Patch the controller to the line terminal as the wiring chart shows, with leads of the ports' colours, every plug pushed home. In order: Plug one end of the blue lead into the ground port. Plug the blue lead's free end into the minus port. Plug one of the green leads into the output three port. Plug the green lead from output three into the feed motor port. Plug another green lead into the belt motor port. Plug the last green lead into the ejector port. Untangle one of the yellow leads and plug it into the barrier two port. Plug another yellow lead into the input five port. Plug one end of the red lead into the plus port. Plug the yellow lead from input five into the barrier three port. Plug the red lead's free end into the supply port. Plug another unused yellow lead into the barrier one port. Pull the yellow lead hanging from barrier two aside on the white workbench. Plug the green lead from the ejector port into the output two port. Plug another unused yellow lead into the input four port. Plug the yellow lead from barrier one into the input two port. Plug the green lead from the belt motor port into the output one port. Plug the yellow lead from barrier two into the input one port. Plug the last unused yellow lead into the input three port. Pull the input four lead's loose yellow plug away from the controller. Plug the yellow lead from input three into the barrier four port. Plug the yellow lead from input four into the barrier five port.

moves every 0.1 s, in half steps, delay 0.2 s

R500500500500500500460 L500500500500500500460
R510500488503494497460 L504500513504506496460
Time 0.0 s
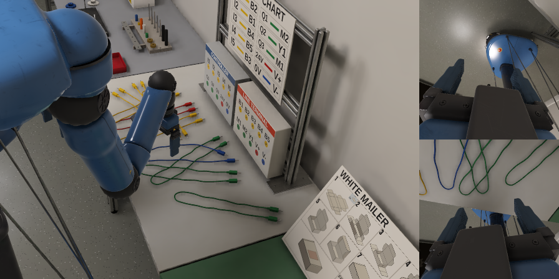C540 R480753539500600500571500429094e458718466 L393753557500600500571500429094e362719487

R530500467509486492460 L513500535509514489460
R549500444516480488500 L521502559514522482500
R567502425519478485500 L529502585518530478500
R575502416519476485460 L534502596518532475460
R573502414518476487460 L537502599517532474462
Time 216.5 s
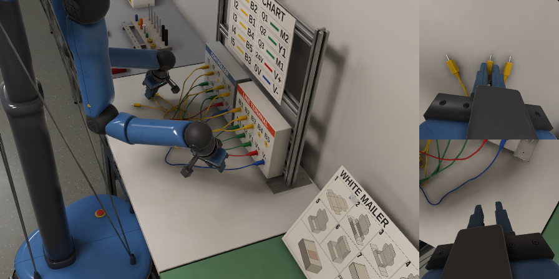C540 R522759524527587542584500445026e436723534 L456791660469591529568500573011e396723635

L470464493
L455472497
L448494502
L459534507
L469558510
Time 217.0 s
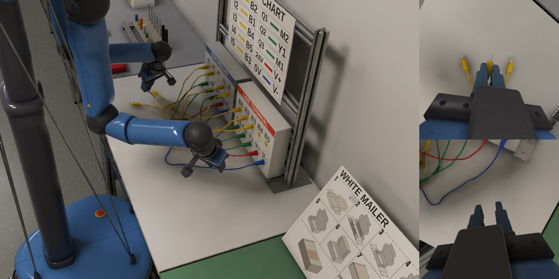C540 R522759524527587542584500445026e436723534 L451781658469591529568500573011e389723634

L471548502
L474526494
L486510496
hold
hold
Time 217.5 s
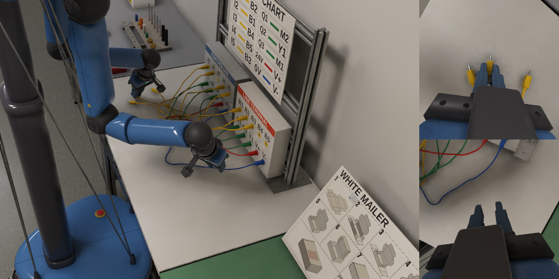C540 R522759525527587542584500445026e436723534 L442791659469591529568500573011e382723633

hold
L500508500
L498514499
hold
L499502502
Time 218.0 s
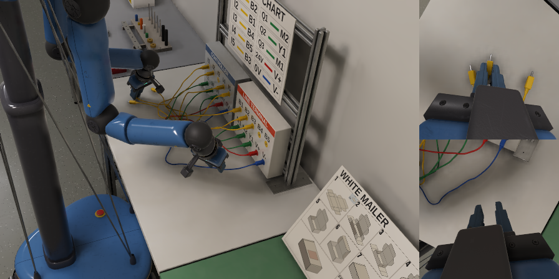C540 R522759524527587542584500445026e436723534 L441792659469591529568500573011e382723633

hold
hold
hold
L508476497500512500500
L518450495500524500500
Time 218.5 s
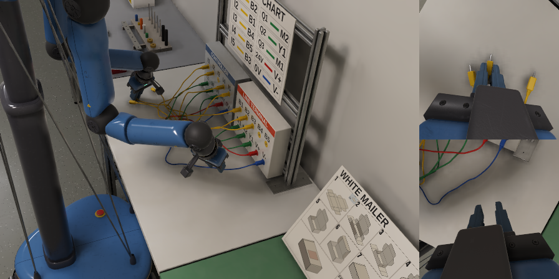C540 R522759524527587542584500445026e436723534 L441793659469591529568500573011e382723633

L536436490500542500500
L556434484500558500500
L571440480499564502500
L578446479500564500500
L581452478500566500500
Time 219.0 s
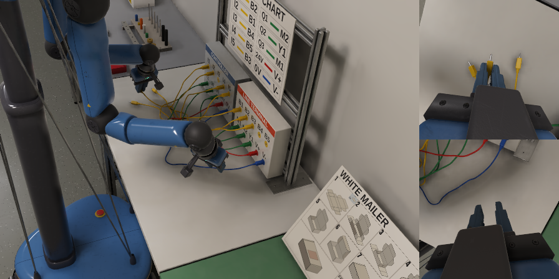C540 R522759525527587542584500445026e436723534 L449780657480591537587500548011e381723634

L584458477500566500500
L587462475500564500500
L588462473500566500500
L590466474501566498500
L591472476499566497500
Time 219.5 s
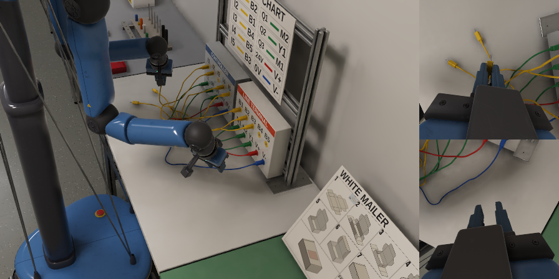C540 R522759525527587542584500445026e436723534 L472767650504591542599501488011e390723635

L589476475498566499500
L588478477500564500500
L588482482500564500500
L584488486500564500500
L567496494499550497500
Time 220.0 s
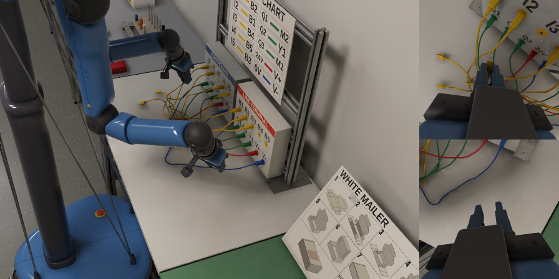C540 R522759524527587542584500445026e436723534 L497760643529591531572501431011e402723634

L547502500499534497500
L523502502500518500500
L504500500500506500500
L498498499
hold
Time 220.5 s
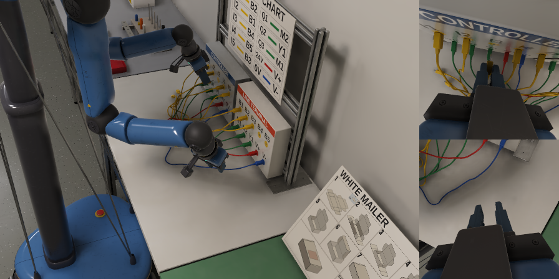C540 R522759525527587542584500445026e436723534 L513759642539591517539500408011e412721634

hold
hold
hold
hold
L502498501499500502500
L505496503498500504500
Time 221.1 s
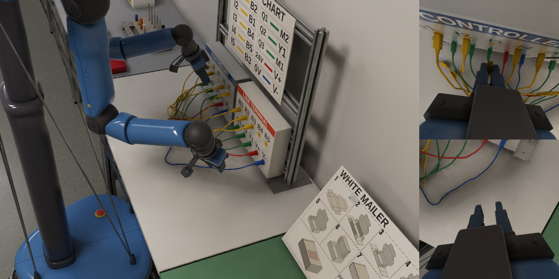C540 R522759524527587542584500445026e436723534 L513758642539590517539500408011e412721634

L507496503497500505500
L509498504
L511500505
L511500505
L509498504
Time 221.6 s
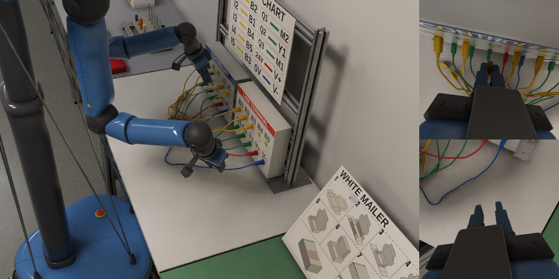C540 R522759524527587542584500445026e436723534 L514758642537592515539500408011e415721634

L510498502
L510500502
L509500504
L511498505
L513498506
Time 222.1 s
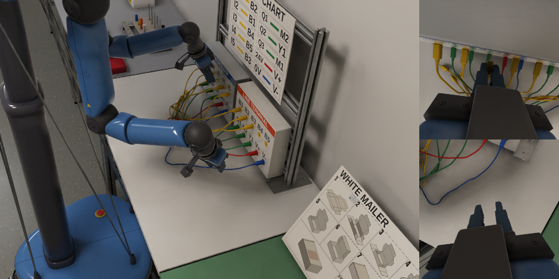C540 R522759524527587542584500445026e436723534 L517758644537592515539500408011e417720635

L513498506
L513498506
L514498507
L518498508
L520498509
